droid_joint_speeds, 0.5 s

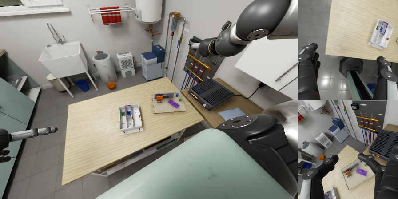R joints 26 129 -8 144 -65 -22 -76, 447 -506 547, 70 -50 -51, -69 -67 -29, 43, tips 0 -31 145, 23 98 133, 0 29 147, -23 98 133. L joints -51 107 81 144 -84 11 -106, 416 274 425, 37 -12 -92, -1 -99 12, 126, tips 0 76 145, 23 -74 147, 0 -74 147, -23 -74 147. Torso joints 921. Base. Head -28 50. Camera 121 -36 783, 56 -31 -77, -47 -88 0

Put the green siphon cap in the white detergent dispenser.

[0.09, -0.11, -0.19, -0.20, 0.01, 0.11, 0.41, 0.65, 0.000, 0.000, 0.000, 0.000, -0.001, 0.002, 0.000, 0.000, 0.000, 0.000, -0.001, 0.002, 0.00, 0.00, 0.00, 0.00, 0.00, 0.00, 0.00, 0.00, 0.000, 0.000, 0.000, 0.000, 0.000, 0.000, 0.000, 0.000, 0.000, 0.000, 0.000, 0.000, 0.000, 0.000, 0.000, 0.000, 0.00, 0.00]
